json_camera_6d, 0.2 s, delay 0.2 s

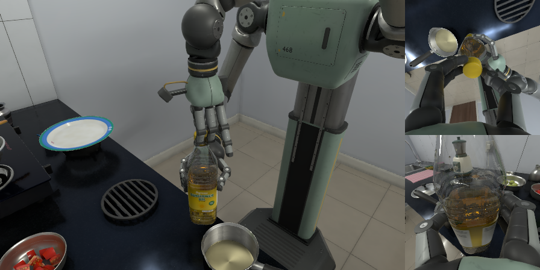R 0 126 689, -17 67 -72, -98 -9 15, 68, tips 0 -44 144, 23 41 146, 0 42 146, -23 42 147. L 3 -3 614, 1 84 55, -36 -51 78, 29, tips 0 24 144, 23 -17 146, 0 -23 146, -23 -87 141. Camera 625, -1 -86 -51
{"right": {"position": [0.000, 0.126, 0.689], "rotation": [-0.041, -0.737, -0.675, -0.985, -0.086, 0.153], "gripper": 0.068, "thumb": [0.000, -0.044, 0.144], "index": [0.023, 0.041, 0.146], "middle": [0.000, 0.042, 0.146], "ring": [-0.023, 0.042, 0.147]}, "left": {"position": [0.003, -0.003, 0.614], "rotation": [-0.931, 0.211, -0.297, -0.364, -0.506, 0.782], "gripper": 0.029, "thumb": [0.000, 0.024, 0.144], "index": [0.023, -0.017, 0.146], "middle": [0.000, -0.023, 0.146], "ring": [-0.023, -0.087, 0.141]}}

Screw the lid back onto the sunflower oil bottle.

{"right": {"position": [0.000, 0.124, 0.689], "rotation": [-0.041, -0.738, -0.674, -0.988, -0.069, 0.137], "gripper": 0.054, "thumb": [0.000, 0.000, 0.130], "index": [0.023, 0.017, 0.142], "middle": [0.000, 0.018, 0.142], "ring": [-0.023, 0.018, 0.143]}, "left": {"position": [0.003, -0.004, 0.614], "rotation": [-0.939, 0.200, -0.281, -0.345, -0.510, 0.788], "gripper": 0.032, "thumb": [0.000, 0.024, 0.145], "index": [0.023, -0.019, 0.146], "middle": [0.000, -0.025, 0.146], "ring": [-0.023, -0.086, 0.142]}}
